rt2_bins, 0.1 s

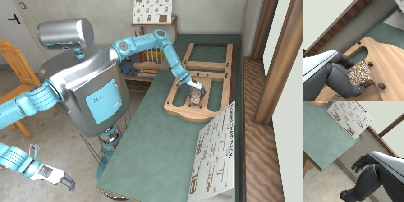R 291 -401 167, 0 0 -100, 91 42 0, 64, tips 15 7 124, 21 86 125, 5 86 125. L 434 448 78, 0 0 -100, -86 -51 1, 50, tips 14 -17 124, 24 -80 125, 6 -84 125. Base. Camera 882 -404 896, -54 54 -65, 77 62 -13

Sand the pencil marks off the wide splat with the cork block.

0 128 128 128 128 128 128 84 128 128 128 128 128 128 128 128 128 129 131 120 128 127 129 161 128 128 128 128 128 128 128 128 128 128 128 128
